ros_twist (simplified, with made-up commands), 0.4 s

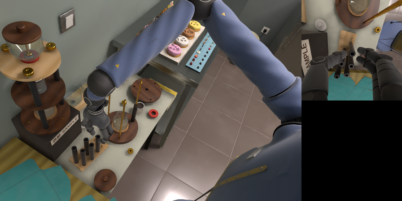R 679 177 909, -5 -1 -100, -97 -25 5, 29, tips 0 -26 177, 15 25 178, -15 25 178. Camera 298 517 1816, 29 -56 -77, -75 -64 18

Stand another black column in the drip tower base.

twist: {linear: {x: -0.001, y: 0.000, z: -0.041}, angular: {x: 0.00, y: 0.00, z: 0.00}}
gripper: {position: 0.028}
thumb: {thumb_x: 0.000, thumb_y: 0.000, thumb_z: 0.000}
index: {index_x: 0.000, index_y: 0.000, index_z: 0.000}
middle: {middle_x: 0.000, middle_y: 0.000, middle_z: 0.000}
